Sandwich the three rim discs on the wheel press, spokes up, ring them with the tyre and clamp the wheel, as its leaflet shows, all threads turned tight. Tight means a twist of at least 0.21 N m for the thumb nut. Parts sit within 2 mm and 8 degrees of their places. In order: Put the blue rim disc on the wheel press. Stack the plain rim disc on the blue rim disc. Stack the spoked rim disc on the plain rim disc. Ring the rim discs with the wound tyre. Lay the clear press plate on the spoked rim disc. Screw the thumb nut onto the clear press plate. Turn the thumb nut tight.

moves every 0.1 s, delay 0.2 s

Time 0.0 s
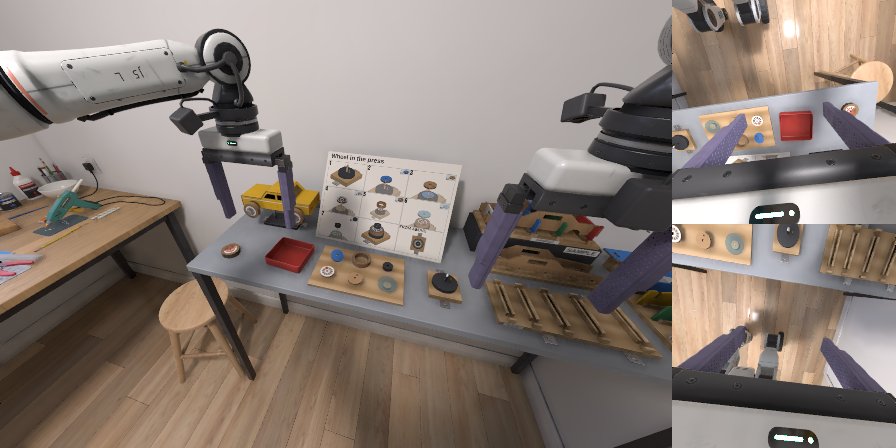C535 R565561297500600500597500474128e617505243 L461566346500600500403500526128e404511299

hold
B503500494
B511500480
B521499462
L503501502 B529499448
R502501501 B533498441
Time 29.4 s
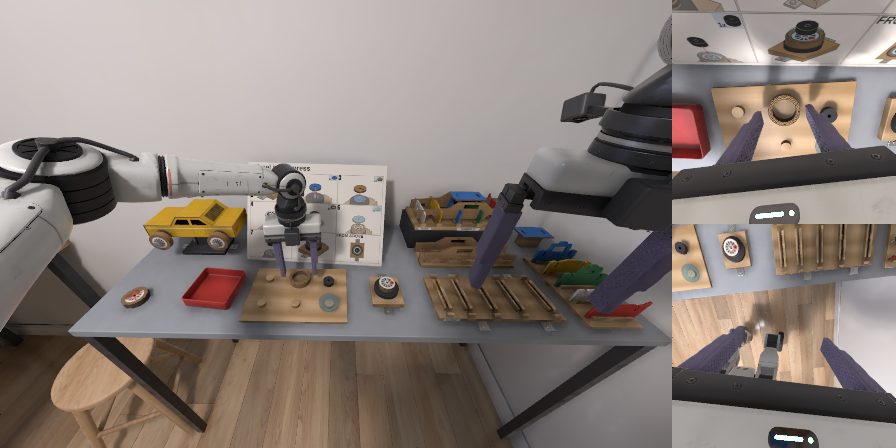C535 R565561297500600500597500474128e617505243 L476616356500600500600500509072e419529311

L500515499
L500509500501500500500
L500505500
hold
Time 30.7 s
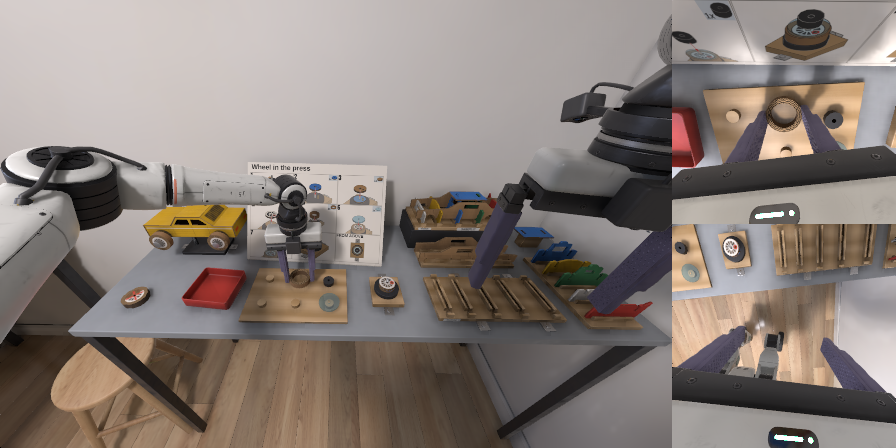C535 R565561297500600500597500474128e617505243 L476622356500600500600500509056e419531312

L500491500
L502480500
L506469499
L517467497
L531475495
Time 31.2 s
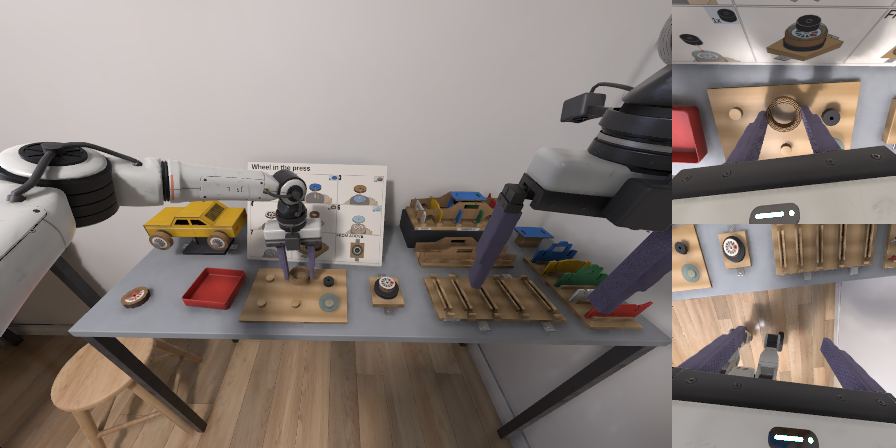C535 R565561297500600500597500474128e617505243 L476617356500600500600500509056e419529311

L543485493
L550494492
L553499492
L553500492e544500502
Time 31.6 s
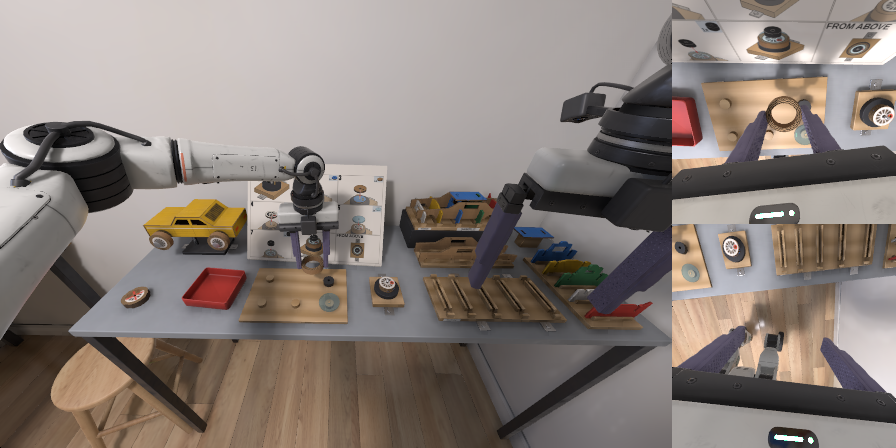C535 R565561297500600500597500474128e617505243 L488606354499600500600501509056e427525313

L553501492e545501499
L553501492
L551502493
L547503493
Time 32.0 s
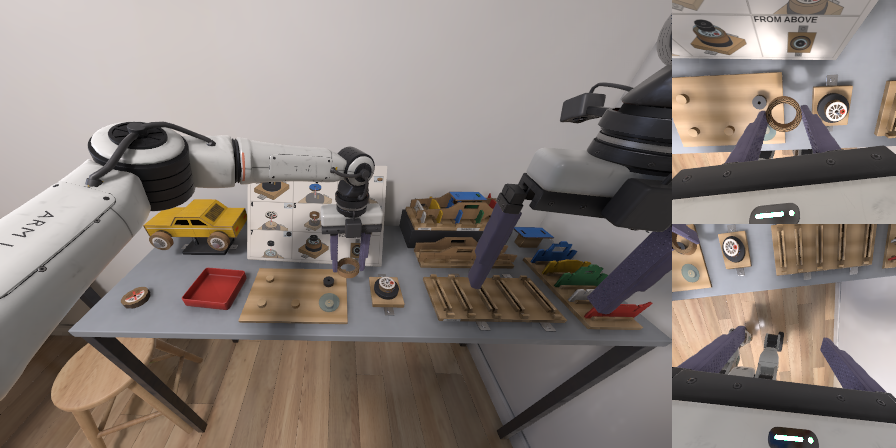C535 R565561297500600500597500474128e617505243 L511606350499600500600501509056e448525314

L536504494
L521503497
L510502499
L503505500500500499500
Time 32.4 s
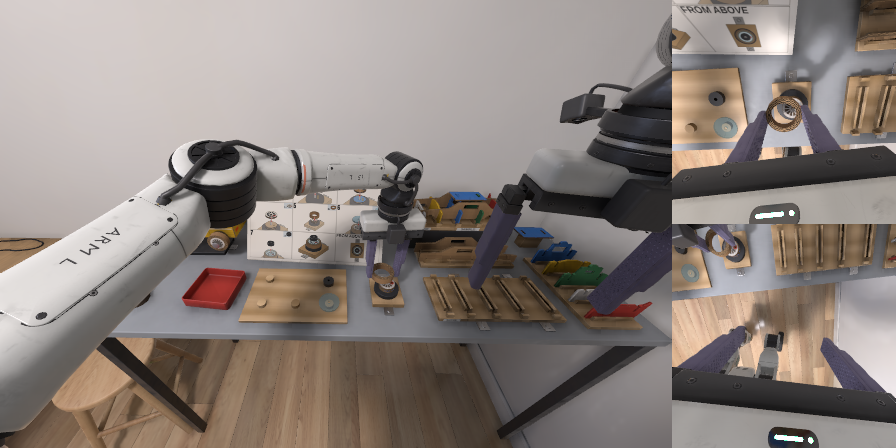C535 R565561297500600500597500474128e616505244 L531607347499600500600501509056e467530311

L500505501
hold
L500500500
hold
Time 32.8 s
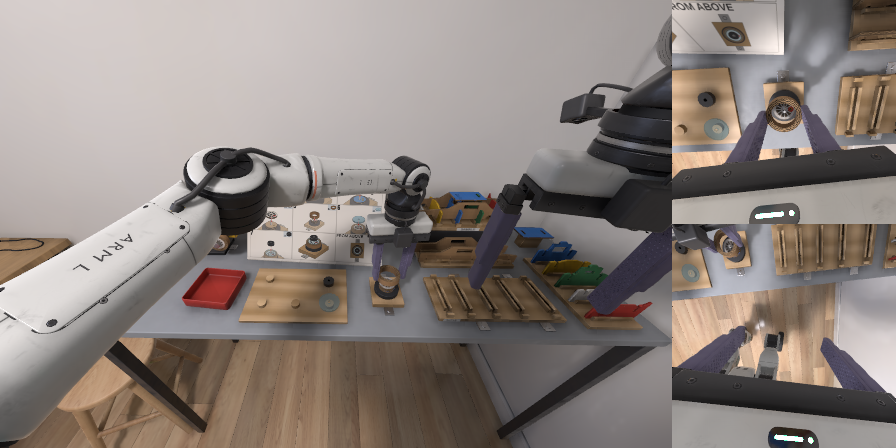C535 R565561297500600500597500474128e617505243 L534609347500600500600500509056e469531310

hold
L500504499
L500508499
L500510500
L501509500
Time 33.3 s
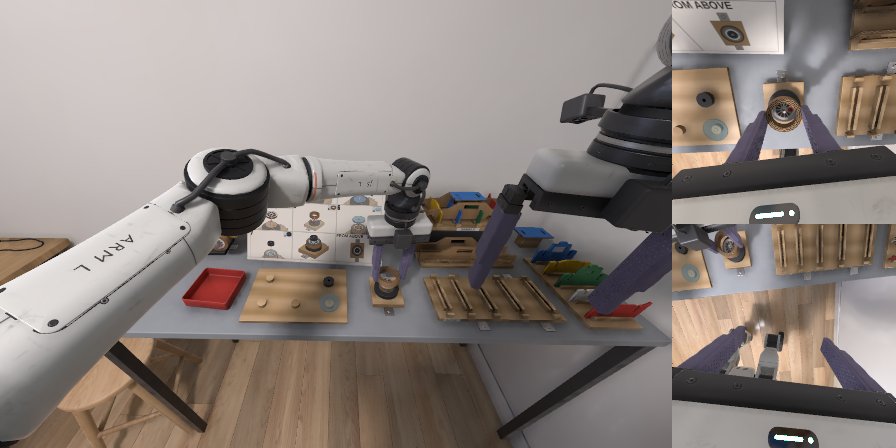C535 R565561297500600500597500474128e617505243 L534610347500600500600500509056e469531310

L500507500
L500506500
L500506500
L500507500
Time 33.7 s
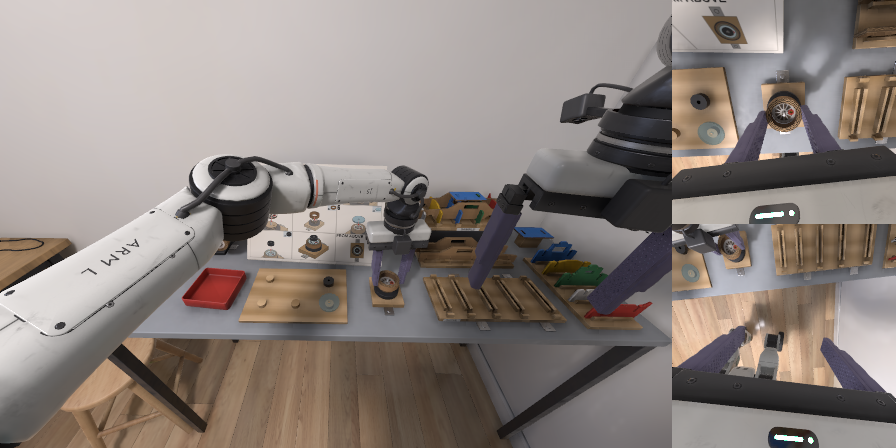C535 R565561297500600500597500474128e617505243 L534614347500600500600500509056e470533310

L500507500
L500507500
L500506500
L500505500
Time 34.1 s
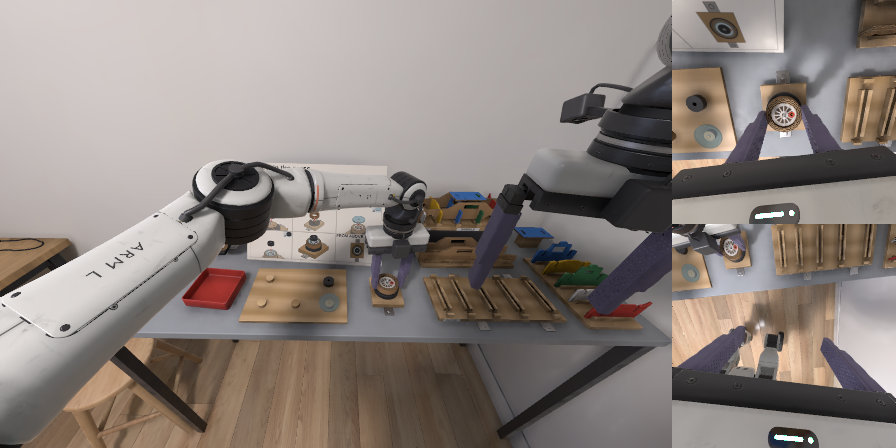C535 R565561297500600500597500474128e617505243 L534617347500600500600500509056e470535311

hold
hold
L500503500500500500514
hold
hold
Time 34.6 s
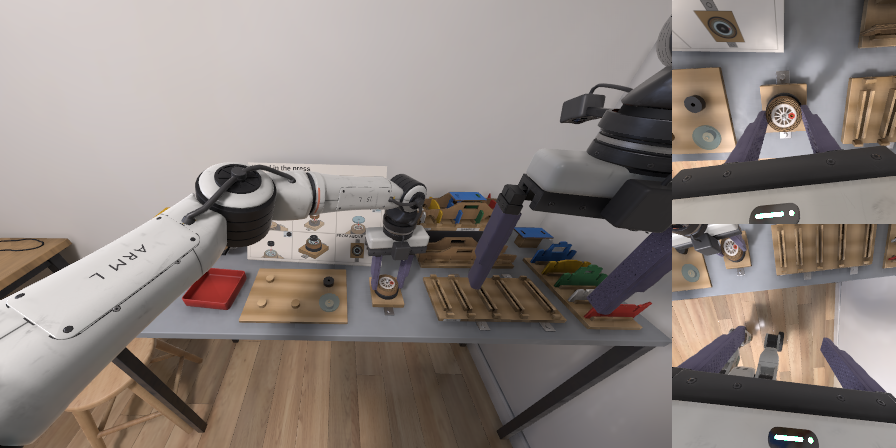C535 R565561297500600500597500474128e617505244 L534618347499600500600501509056e470536311

hold
hold
hold
hold
L500494500
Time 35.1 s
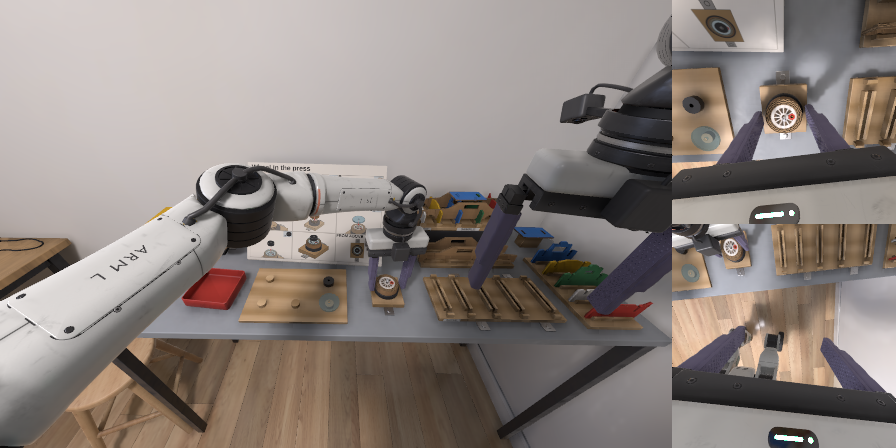C535 R565561297500600500597500474128e617505243 L534618347500600500600500509070e470536310

L499488500
L496479499500497500500
L490473497500492500500
L475479492500482500500
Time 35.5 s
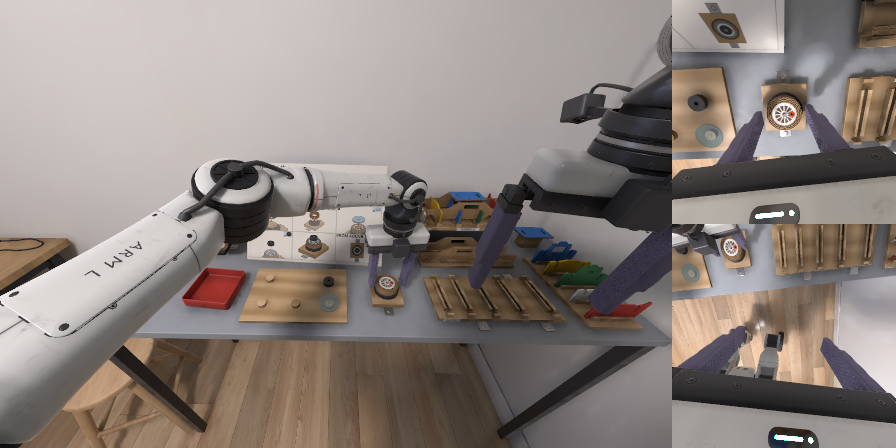C535 R565561297500600500597500474128e617505243 L533615347500600500600500509070e470535311

L459490488500472500500
L448501486499465500500
L445509485499462500500e445485502
L447517485499464500500e452490499
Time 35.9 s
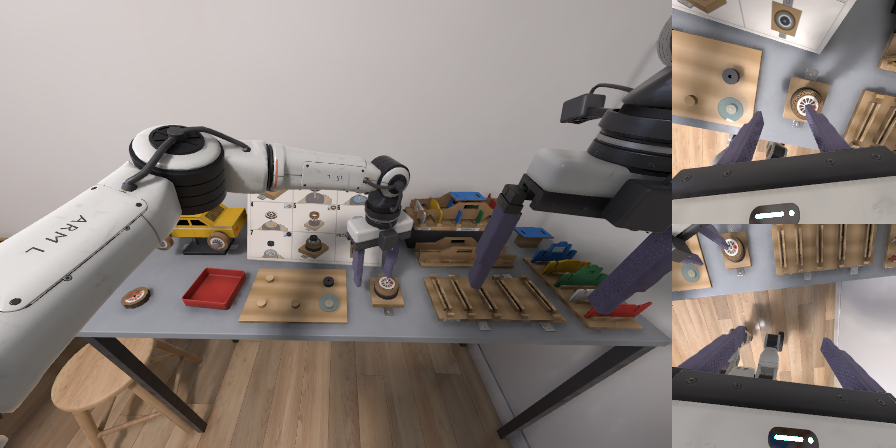C535 R565561297500600500597500474128e617505243 L521607343500600501591500540070e456526313

L454521486499468500500e460495497
L468517490499477500500
L483510495499488501500
L493505498499496501500
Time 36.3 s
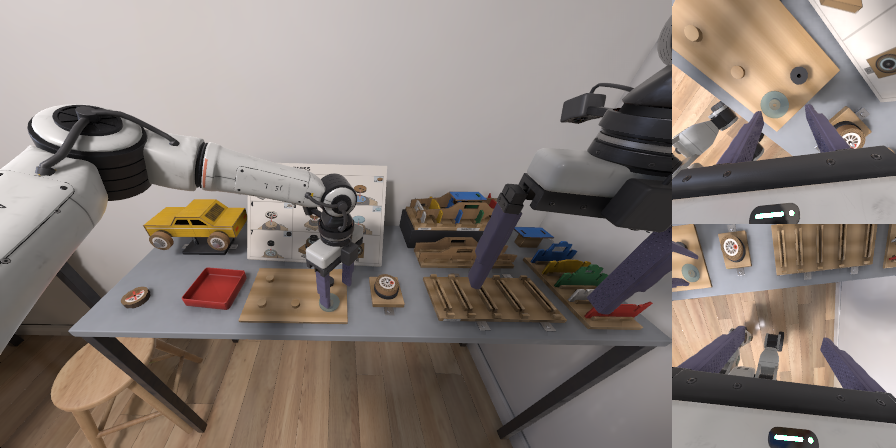C535 R565561297500600500597500474128e617505243 L499615337501600501560499580070e434521313

L498502499
hold
hold
L501506500
L501511500
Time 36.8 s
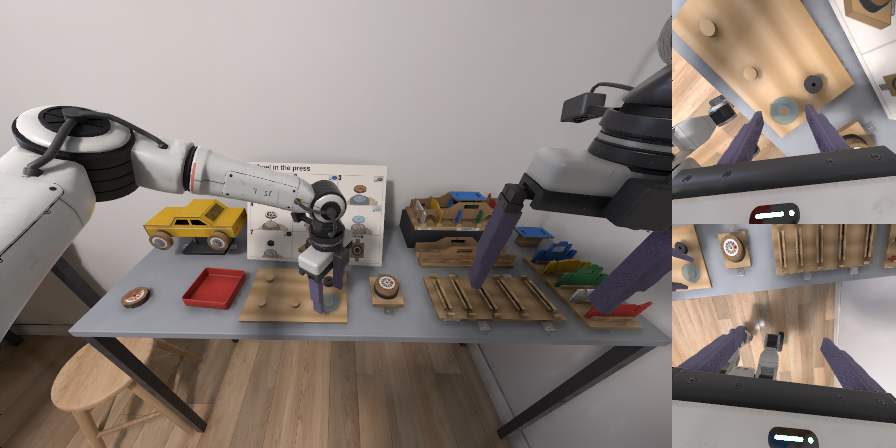C535 R565561297500600500597500474128e617505243 L496616336500600500555500584070e431521312

L500511500
L500507500
hold
hold
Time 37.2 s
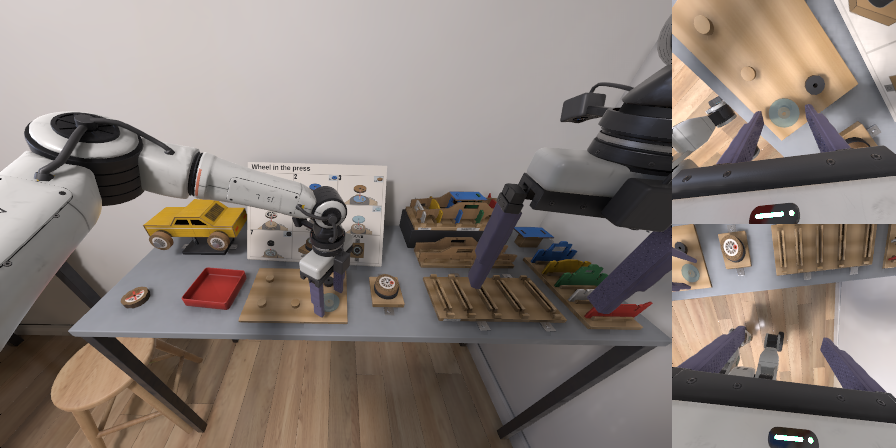C535 R565561297500600500597500474128e617505243 L497620336500600500555500584070e431523313

hold
L500500500500500500472
hold
hold
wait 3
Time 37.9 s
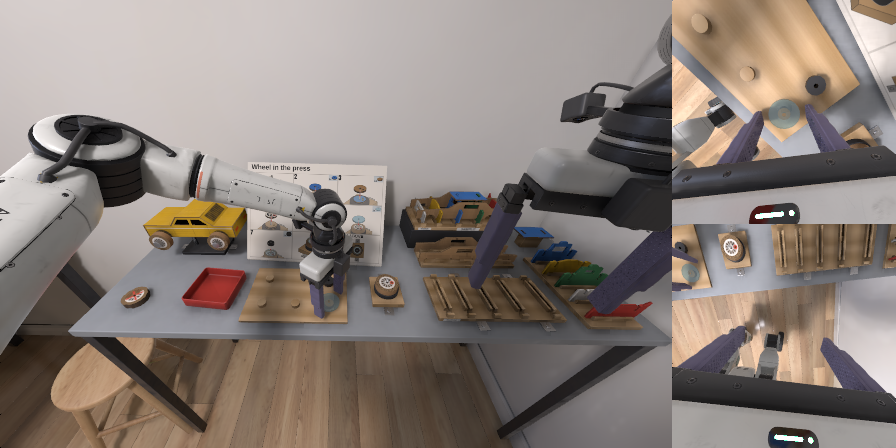C535 R565561297500600500597500474128e617505243 L497621336500600500555500584070e432523313

hold
hold
L500497500
L500491500500500500490
L503481501
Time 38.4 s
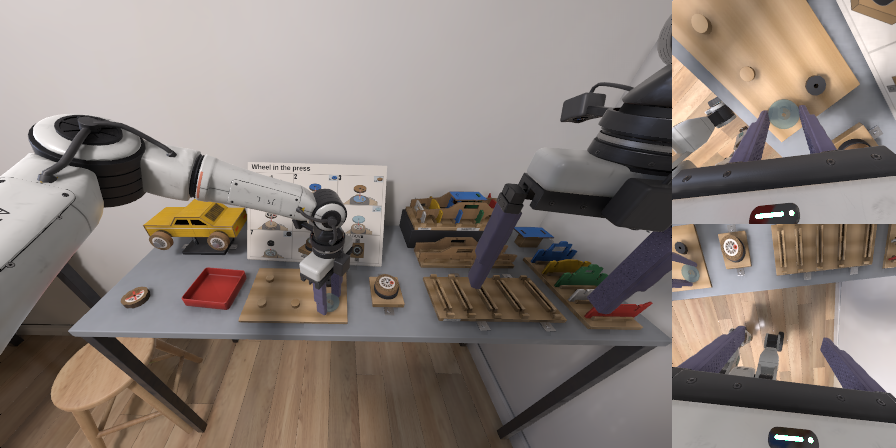C535 R565561297500600500597500474128e617505243 L497620336500600500555500584050e432523313

L507471502
L518470505500499499500
L533480509499500499500
L545491514498500498500
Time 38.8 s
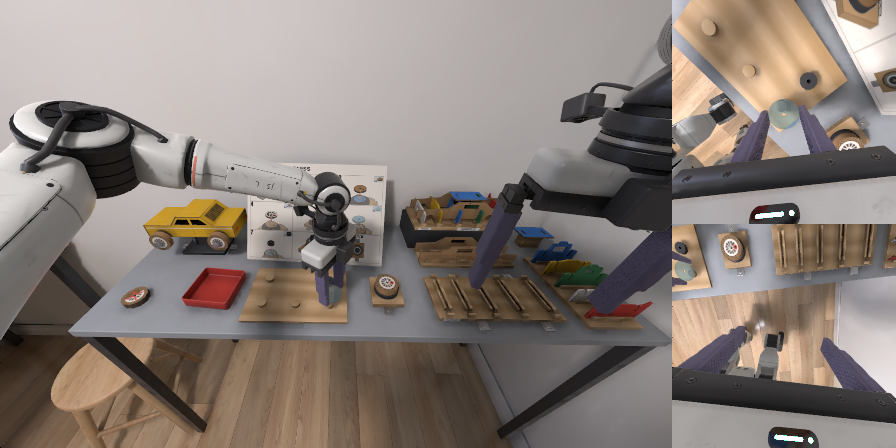C535 R565561297500600500597500474128e617505243 L499611337500600500555500584050e432520312

L553498516
L554502516499500497500
L550504515499500497500
L539504512500500497500
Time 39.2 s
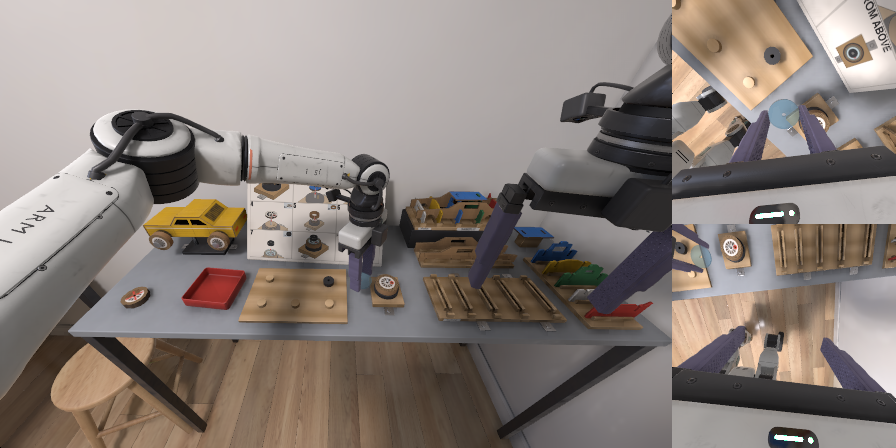C535 R565561297500600500597500474128e617505243 L519607342502600497554501584050e448522313

L524503507
L511503504
L503505503
L500505501
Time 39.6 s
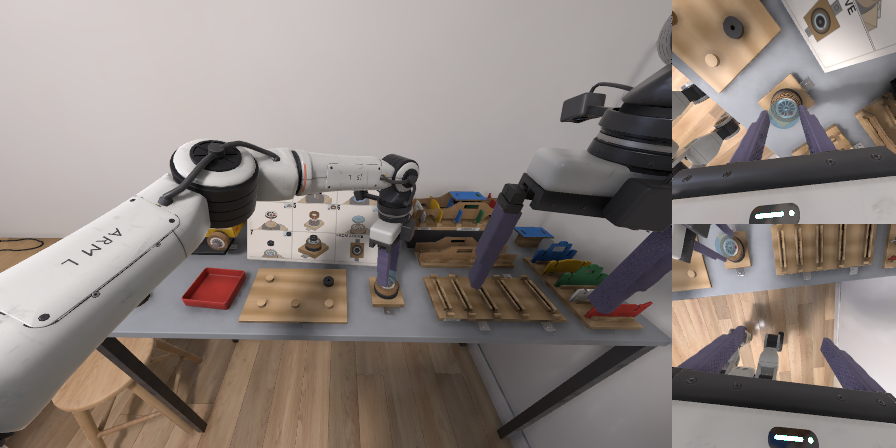C535 R565561297500600500597500474128e617505243 L533609347505600496555501584050e466529311

hold
hold
hold
L500501500
L501503500
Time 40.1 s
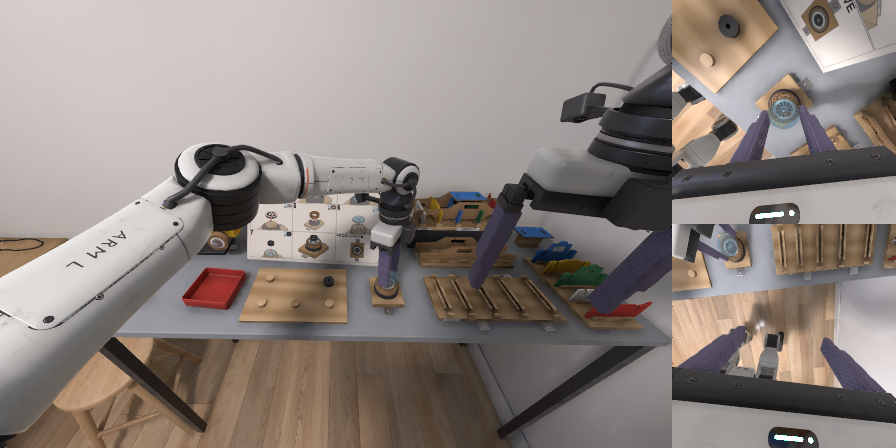C535 R565561297500600500597500474128e617505243 L534610347506600496555500584050e467530311

L501505500
L500506500
L499505501
L499503501
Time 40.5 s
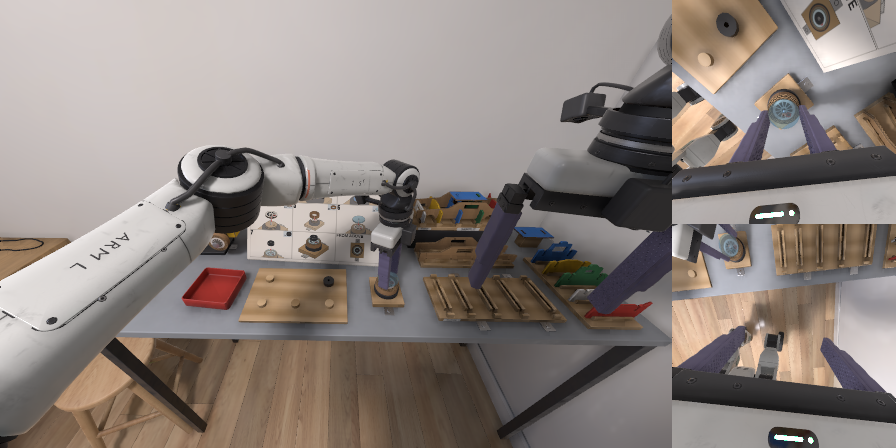C535 R565561297500600500597500474128e617505243 L534611347506600496555500584050e467531311

hold
L499501500
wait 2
L499503501500500501500
L499505501501500502500
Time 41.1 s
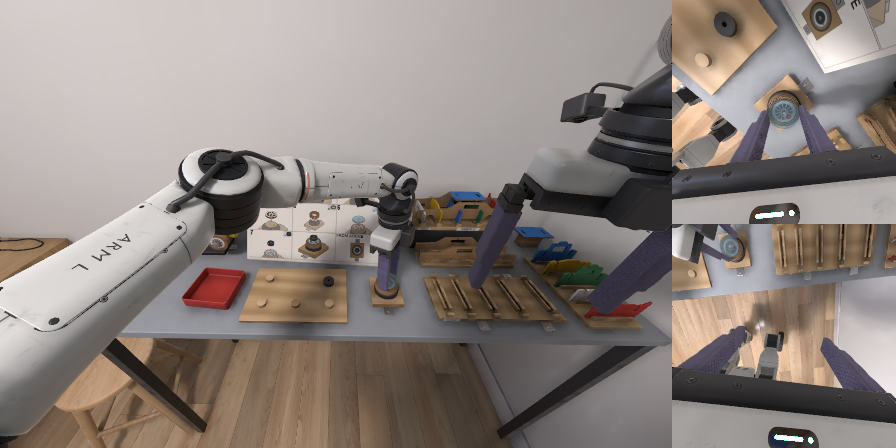C535 R565561297500600500597500474128e617505243 L534613347506600496554500584050e467532311

L499506500503500504500
L500505500504500505500
L500503500502500504500
L500502500
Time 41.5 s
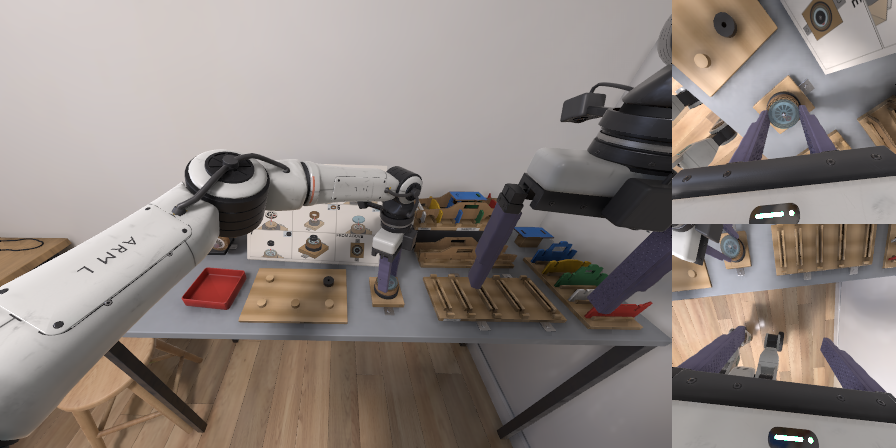C535 R565561297500600500597500474128e617505243 L534615347502600499555500584050e468532311

hold
hold
L500502500500500500514
hold
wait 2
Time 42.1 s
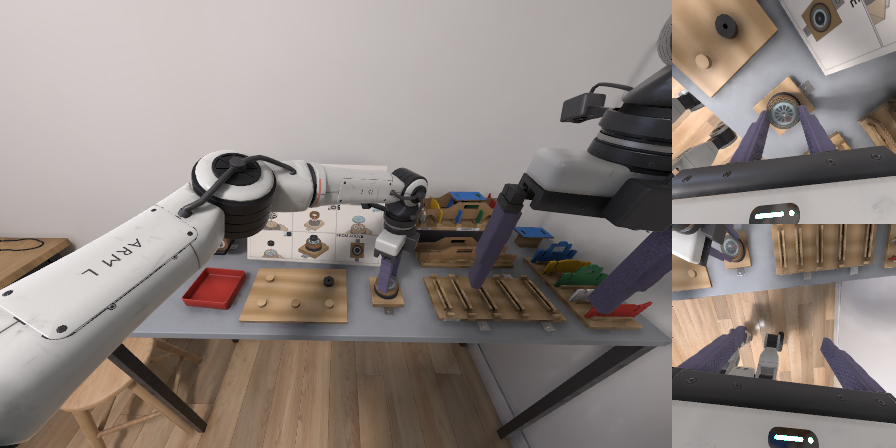C535 R565561297500600500597500474128e617505244 L534615347500600500554500584050e471532310

hold
hold
L500497499
L500494499
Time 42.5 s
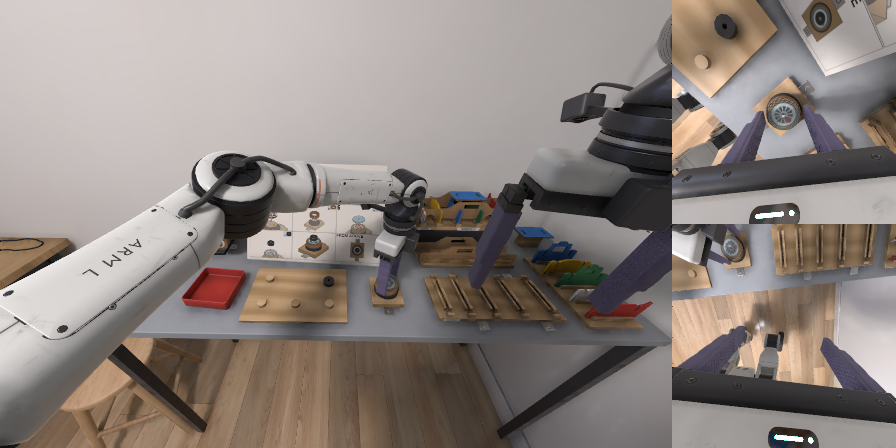C535 R565561297500600500597500474128e617505243 L534615347500600500554500584064e471532310

L498488500500499500500
L493481501500497500500
L482482503500492500500
L466489506500486500500
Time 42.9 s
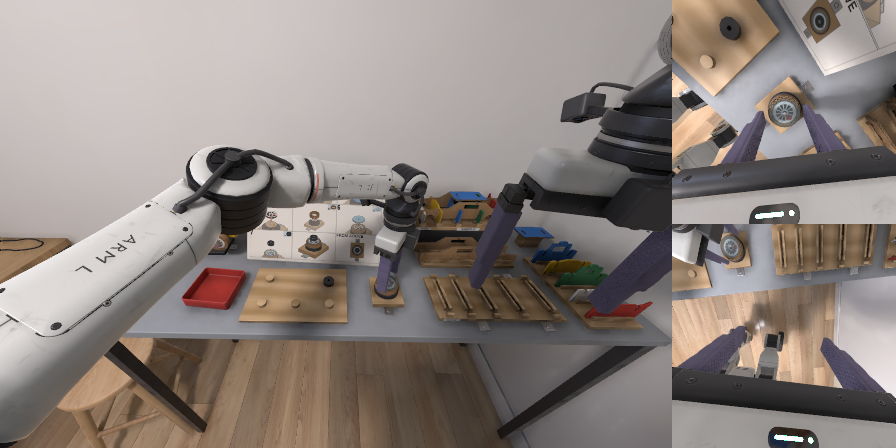C535 R565561297500600500597500474128e617505243 L533611347500600500553500585064e470531310

L452498508500481500500
L445505508499478500500
L445513508499478500500e456493504
L449519508499479500500
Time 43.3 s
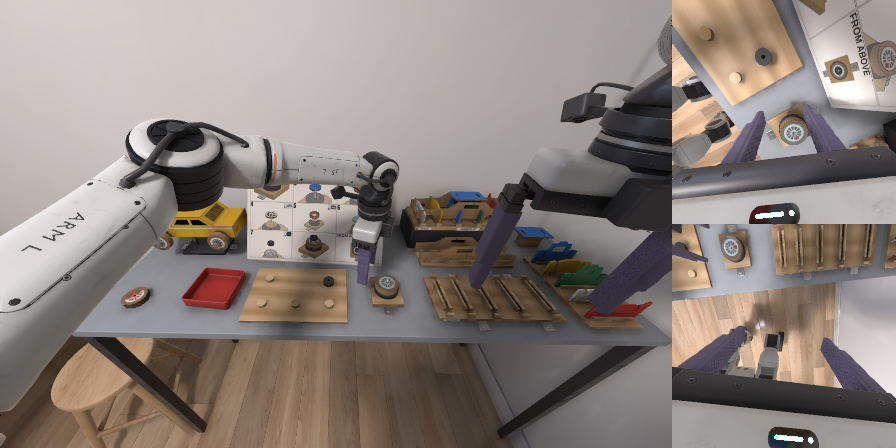C535 R565561297500600500597500474128e617505243 L517608350500600501532499595064e456524313

L461519506500483500500
L476513503500490500500
L489506501500496501500
hold
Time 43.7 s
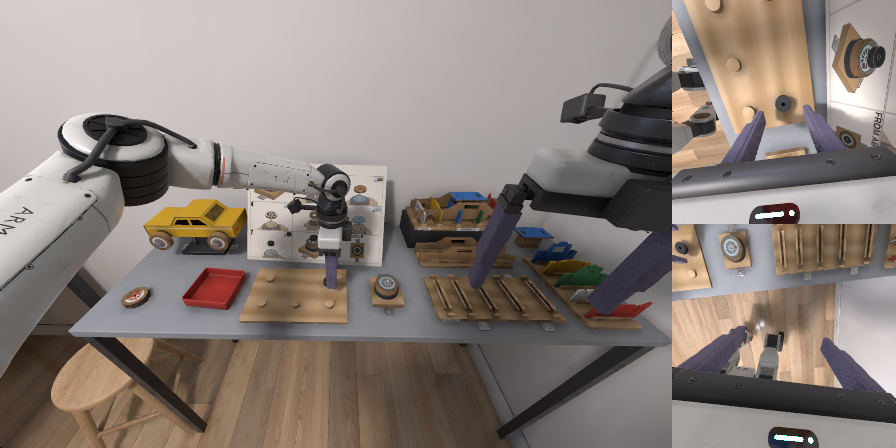C535 R565561297500600500597500474128e617505243 L498615352501600500505499600064e438523314

L500501500
hold
L500500500
L500504500500500500481
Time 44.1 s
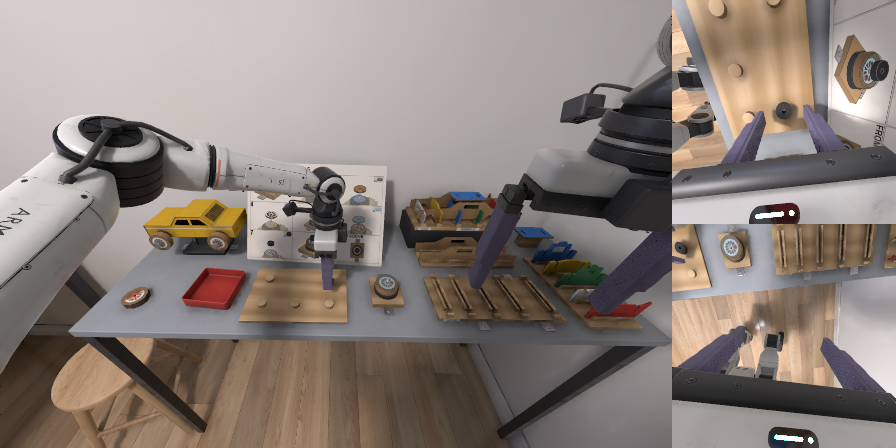C535 R565561297500600500597500474128e617505243 L496616353500600500503500600064e437523314

L501512500
L501515500
L500512500
L500506500
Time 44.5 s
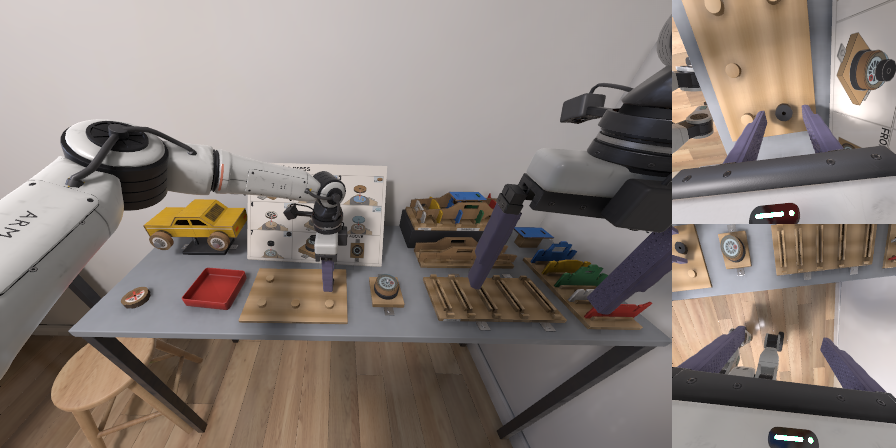C535 R565561297500600500597500474128e617505243 L496620353500600500503500600049e437525314

L500502500
hold
hold
L500500500500500500474
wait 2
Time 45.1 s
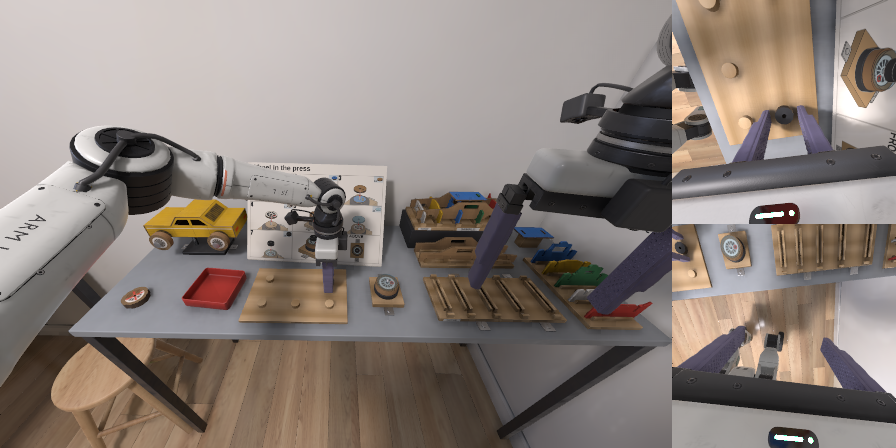C535 R565561297500600500597500474128e617505243 L496622353500600500503500600045e438526314

hold
hold
hold
L500499500
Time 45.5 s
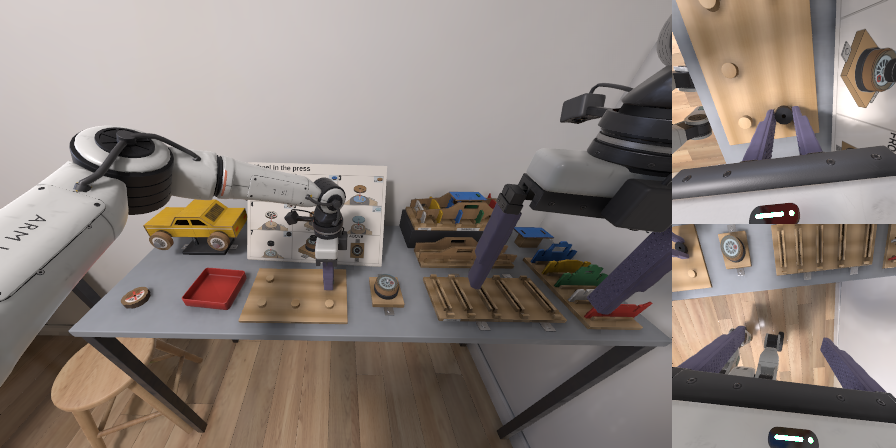C535 R565561297500600500597500474128e617505243 L496622353500600500503500600029e438527314

L500494500
L501486500
L504474500
L511467498499499500500
L526470495499498500500
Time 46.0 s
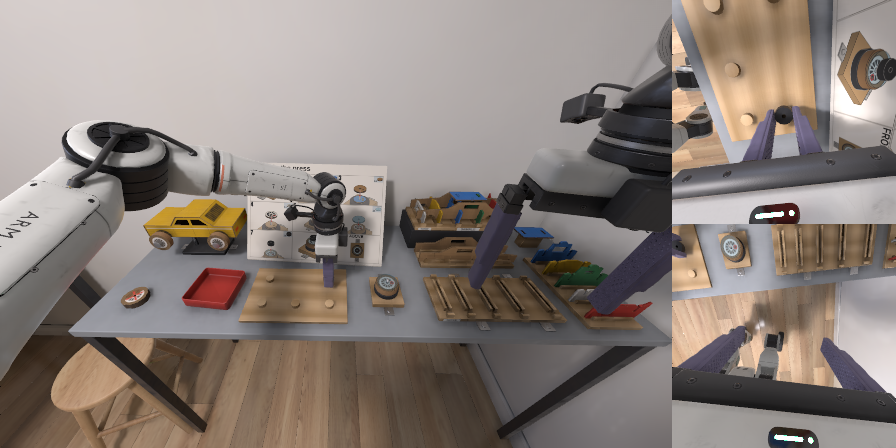C535 R565561297500600500597500474128e617505243 L496618353500600501503499600029e437525314

L541479494500498500500
L552490492500497500500
L556498491500497500500
L553503492501497500500
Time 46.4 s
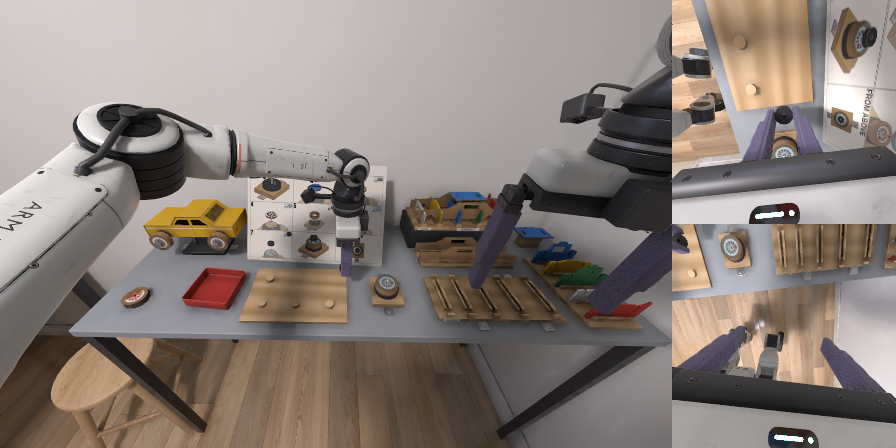C535 R565561297500600500597500474128e617505243 L510606351500600500500500600029e445520313

L547504493501497500500
L532503495
L517502498500499499500
L506504500
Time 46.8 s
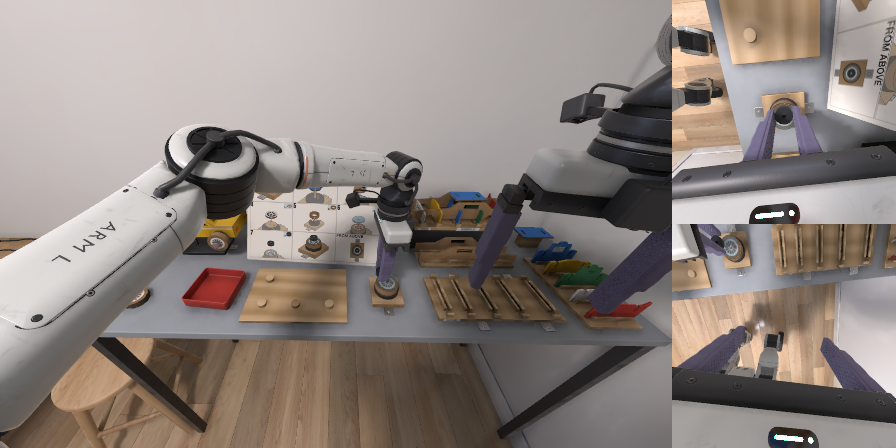C535 R565561297500600500597500474128e617505243 L531607347499600500495500600029e467525310

L501505500
L500504500
hold
hold
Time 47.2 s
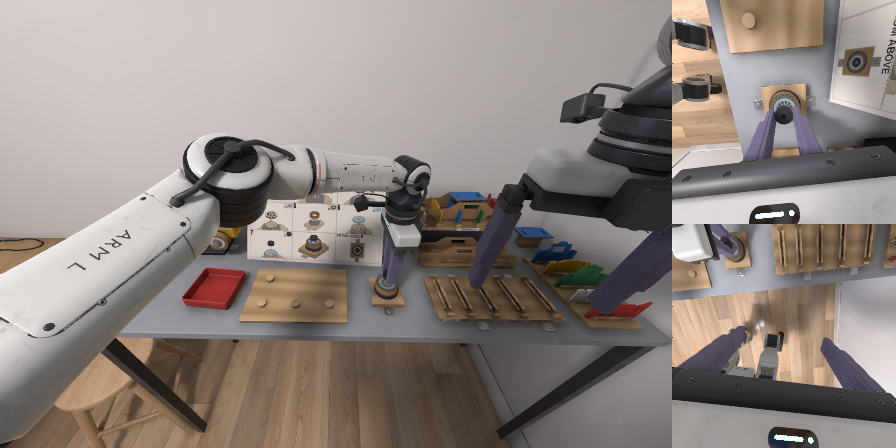C535 R565561297500600500597500474128e617505243 L534609347500600500495500600029e471527309

hold
L500501501
L500502501
L500504500
L500505500
L500505500
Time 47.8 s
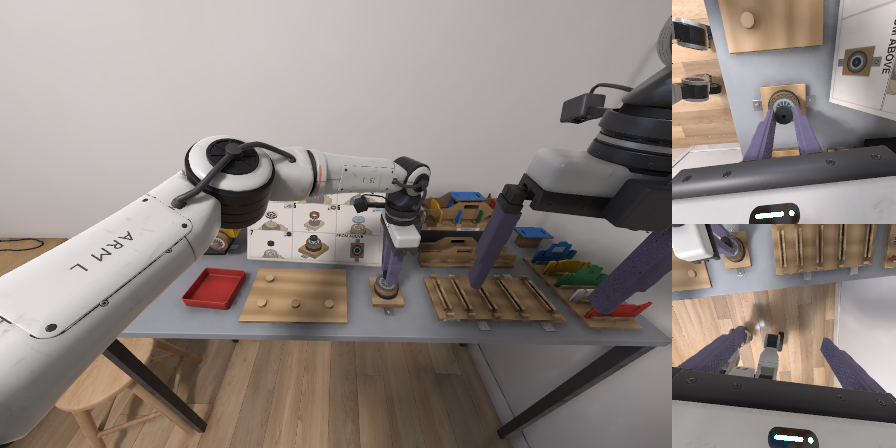C535 R565561297500600500597500474128e617505243 L534609347500600500495500600029e471528309

L500505500500504500500
L500503500500524500500
L499501500500545500500
L499501500500555500500
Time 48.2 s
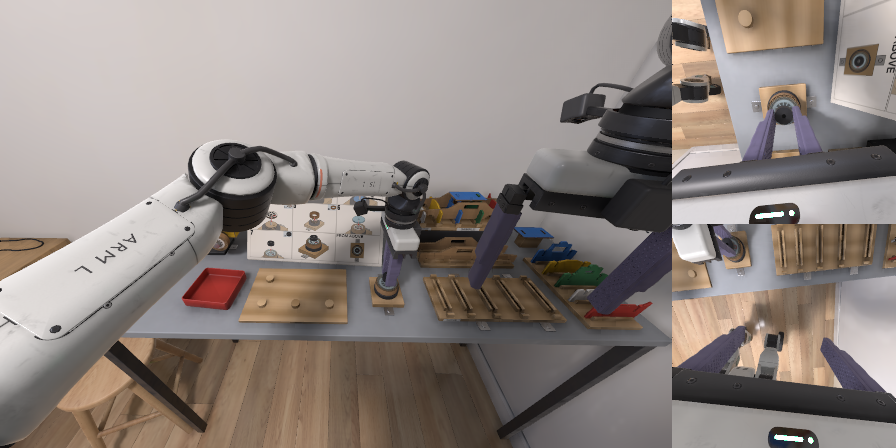C535 R565561297500600500597500474128e617505243 L534611347500600500497500600029e471529309

L499501500500557500500
L500501500500557500500
L500501500500557500500
L500501501500557500500
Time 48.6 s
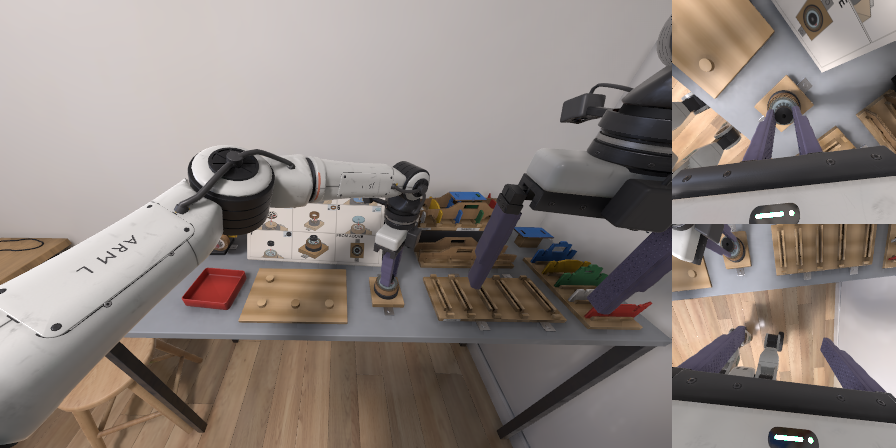C535 R565561297500600500597500474128e617505243 L534611347500600500567500575029e470531310

L500501501500557500500
L500501501500557500500
L500501501500557500500
L501501501500557500500
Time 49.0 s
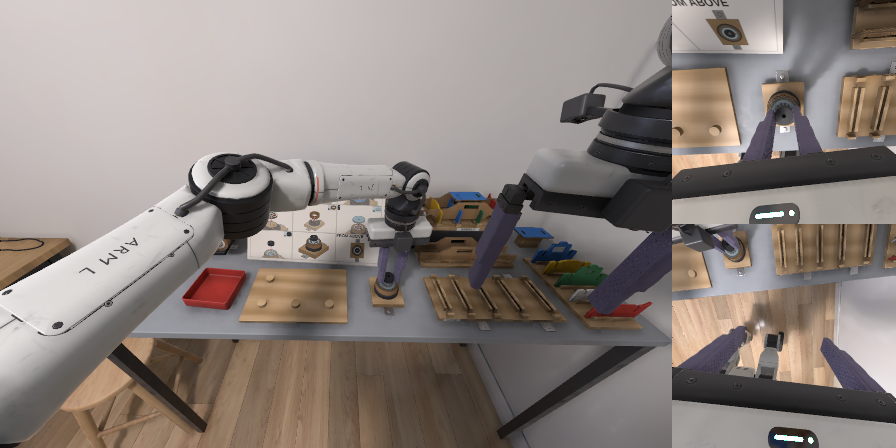C535 R565561297500600500597500474128e617505244 L534612347500600500600500498029e470533310

L501501500500557500500
L501501500500557500500e501500500
L501501500500557500500
L501501500500557500500
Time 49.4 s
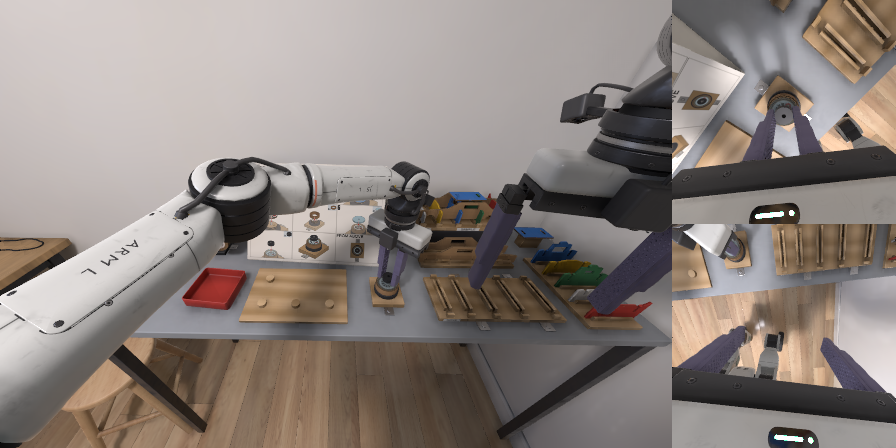C535 R565561297500600500597500474128e617505244 L534612347500600500563500422029e469534311

L501501500500557500500
L501501500500557500500
L501501499500557500500
L501501499500557500500
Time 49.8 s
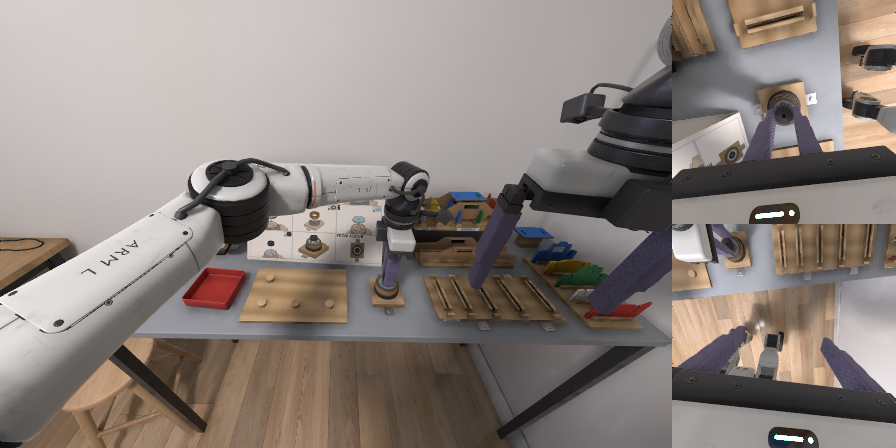C535 R565561297500600500597500474128e617505243 L534612347500600500482500402029e469535311

L501501499500557500500
L501501499500557500500
L501501499500557500500
L500501499500557500500
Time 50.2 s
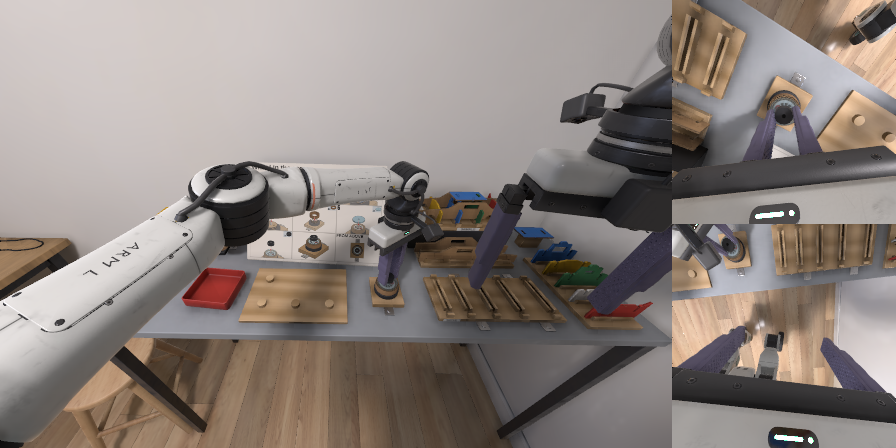C535 R565561297500600500597500474128e617505243 L534612347500600500414500450029e468536311

L500501499500557500500
L500501499500557500500
L500502499500553500500
L500501499500533500500
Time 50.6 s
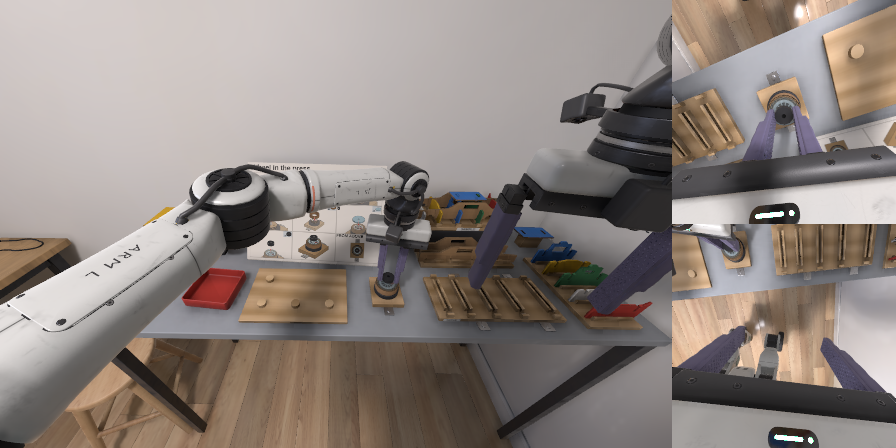C535 R565561297500600500597500474128e617505243 L534612348500600500406500533029e468538311

L500501499500512500500
hold
hold
L499501499500499500511
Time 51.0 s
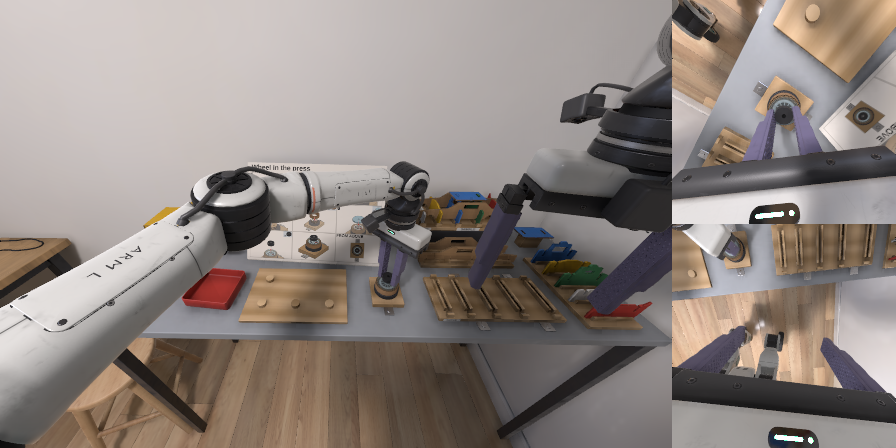C535 R565561297500600500597500474128e617505243 L534612347500600500434500575029e468538311

hold
hold
hold
hold
L500500501
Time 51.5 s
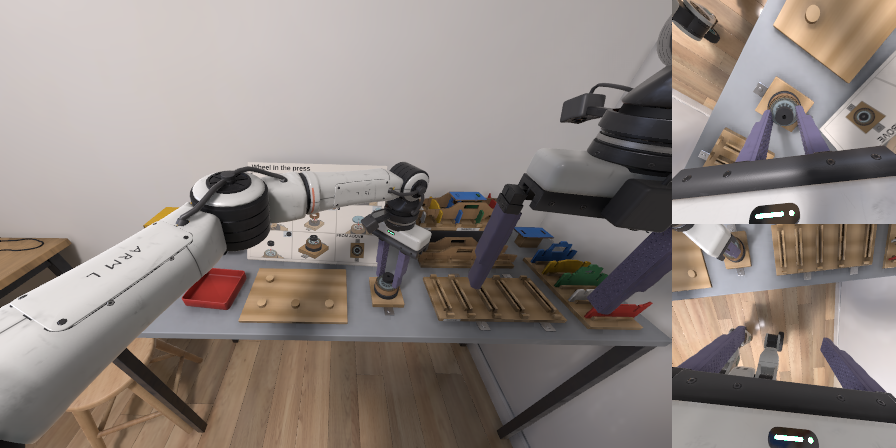C535 R565561297500600500597500474128e617505243 L534612347500600500434500575040e468538311

L500500501500496500500
L500500500500476500500
L500500500500453500500
L500500500500443500500e501494499
